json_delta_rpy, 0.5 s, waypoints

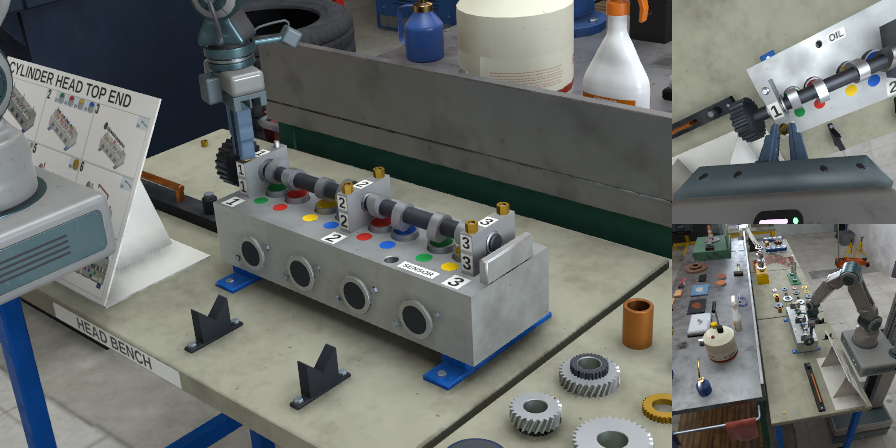R 375 -160 189, 0 0 -100, -33 -95 0, 12. Base. Camera -470 -1262 712, 61 67 -43, 71 -70 -9

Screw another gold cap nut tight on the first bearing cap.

{"arm": {"position": {"x": 0.5, "y": -0.2, "z": 0.2}, "rotation": {"roll": 0.0, "pitch": 0.0, "yaw": -2.5}, "grip": 0.21}, "base": {"forward": 0.0, "left": 0.0, "turn_left": -0.1}}
